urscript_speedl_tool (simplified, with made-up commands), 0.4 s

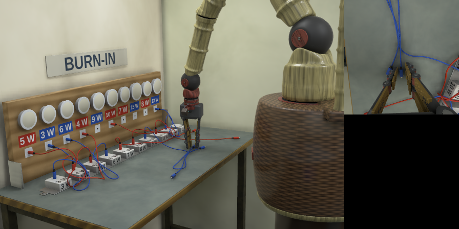R 78 504 1667, 2 100 7, -94 0 35, 24. Base. Camera 1309, -1 22 98, 100 3 0

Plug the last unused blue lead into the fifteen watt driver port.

speedl(in_tool([0.000, 0.001, 0.009, 0.00, 0.00, 0.00]), a=5)
rq_move(218)
set_base([0.000, 0.000, 0.000])
